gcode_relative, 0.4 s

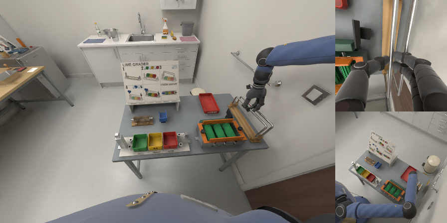R 740 -530 165, -8 -22 -97, 21 -96 20, 6, tips 0 -14 176, 15 14 178, -15 14 178. Base. Head 6 48. Camera 136 0 744, 67 7 -74, 10 -99 -1

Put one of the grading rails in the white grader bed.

G91 G1 X0.0 Y0.9 Z19.9 A0.0 B0.0 C0.0 S0.0
